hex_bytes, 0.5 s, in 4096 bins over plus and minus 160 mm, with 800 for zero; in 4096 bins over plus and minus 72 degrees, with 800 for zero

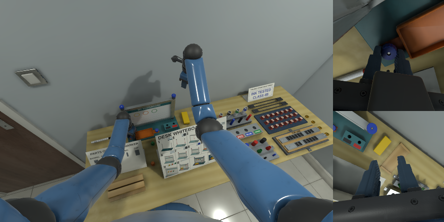R 106 523 612, 0 96 29, 48 -26 84, 33. L -245 878 469, 0 100 -1, 93 0 -38, 26. Base. Head 0 52. Camera 918, 0 78 62, 100 0 0

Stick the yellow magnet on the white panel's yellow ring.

800800800800800800A7681B7C28028037FFCADD01800800800800800
